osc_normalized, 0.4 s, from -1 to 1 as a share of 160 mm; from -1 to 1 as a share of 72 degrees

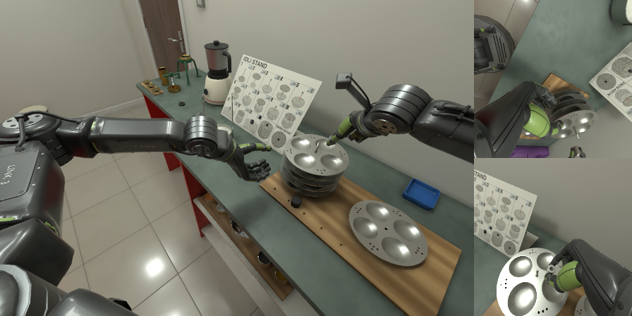R 603 -73 205, 15 38 -91, 94 -35 1, 5, tips 15 33 124, 16 60 125, 7 45 62, -10 42 56, -22 42 51. L 515 96 164, 69 -70 -17, 12 -12 98, 35, tips 15 -22 124, 21 -72 126, 4 -72 125, -12 -72 122, -27 -75 109. Base. Camera 101 29 545, 68 25 -69, 34 -94 0

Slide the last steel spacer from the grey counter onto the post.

[0.044, 0.144, -0.013, 0.000, 0.000, 0.000, 1.00, 0.000, 0.000, 0.000, 0.000, 0.000, 0.000, 0.000, 0.000, 0.000, 0.000, 0.000, 0.000, 0.000, 0.000, 0.000, 0.001, 0.000, 0.000, 0.000, 0.000, 0.000, 0.26, 0.000, 0.000, 0.000, 0.000, 0.000, 0.000, 0.000, 0.000, 0.000, 0.000, 0.000, 0.000, 0.000, 0.000, 0.000, 0.000, 0.000, 0.000]
